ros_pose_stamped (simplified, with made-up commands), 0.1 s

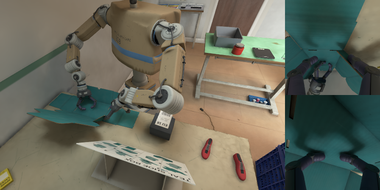R 420 -73 4, 22 44 -87, -90 45 0, 32, tips 0 -24 130, 0 24 130. L 344 85 53, 37 -52 -77, 81 58 0, 75, tips 0 47 146, 0 -45 146. Base. Camera 527 646 735, -46 -54 -70, -74 67 -3
right_pose: {position: {x: 0.4199, y: -0.0733, z: 0.0036}, orientation: {x: -0.509, y: 0.822, z: 0.133, w: 0.216}}
right_gripper: {position: 0.0316}
right_thumb: {thumb_x: 0.0000, thumb_y: -0.0244, thumb_z: 0.1299}
right_index: {index_x: 0.0000, index_y: 0.0237, index_z: 0.1302}
left_pose: {position: {x: 0.3443, y: 0.0855, z: 0.0534}, orientation: {x: 0.429, y: 0.836, z: -0.156, w: 0.305}}
left_gripper: {position: 0.0751}
left_thumb: {thumb_x: 0.0000, thumb_y: 0.0466, thumb_z: 0.1462}
left_index: {index_x: 0.0000, index_y: -0.0451, index_z: 0.1464}
base: {forward: 0.0000, left: 0.0000, turn_left: 0.000}

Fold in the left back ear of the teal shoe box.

right_pose: {position: {x: 0.4188, y: -0.0735, z: -0.0028}, orientation: {x: -0.509, y: 0.823, z: 0.133, w: 0.214}}
right_gripper: {position: 0.0454}
right_thumb: {thumb_x: 0.0000, thumb_y: -0.0300, thumb_z: 0.1331}
right_index: {index_x: 0.0000, index_y: 0.0315, index_z: 0.1344}
left_pose: {position: {x: 0.3403, y: 0.0623, z: 0.0602}, orientation: {x: 0.454, y: 0.822, z: -0.166, w: 0.299}}
left_gripper: {position: 0.0739}
left_thumb: {thumb_x: 0.0000, thumb_y: 0.0452, thumb_z: 0.1464}
left_index: {index_x: 0.0000, index_y: -0.0452, index_z: 0.1463}
